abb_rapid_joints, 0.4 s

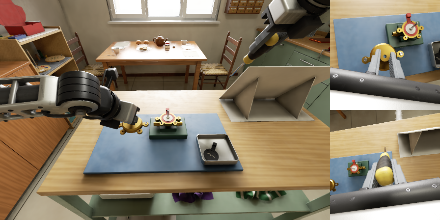R joints 113 65 -79 108 -94 91 41, 481 -302 372, 58 1 -82, 2 -100 0, 29. L joints 90 41 -91 125 -121 72 64, 448 70 176, 52 -24 -82, -41 -91 0, 20. Torso joints 455. Base. Head -6 40. Camera 124 -8 477, 76 -8 -65, -10 -100 0
T_ROB_R: MoveAbsJ [112.9,65.3,-78.9,108.3,-94.4,91.0,41.3], vmax, fine, tool0;
T_ROB_R: g_MoveTo 28.9;
T_ROB_L: MoveAbsJ [90.3,41.3,-90.8,124.9,-121.2,72.4,64.2], vmax, fine, tool0;
T_ROB_L: g_MoveTo 20.1;
Set_torso [454.8];
Set_base [0.0,0.0,0.0];
Set_head [-5.7,40.3];

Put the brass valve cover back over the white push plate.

T_ROB_R: MoveAbsJ [113.1,65.3,-78.9,108.2,-94.3,91.1,41.3], vmax, fine, tool0;
T_ROB_R: g_MoveTo 18.9;
T_ROB_L: MoveAbsJ [91.6,24.4,-89.3,107.2,-119.0,73.2,62.6], vmax, fine, tool0;
T_ROB_L: g_MoveTo 0.2;
Set_torso [453.9];
Set_head [-5.8,40.3];
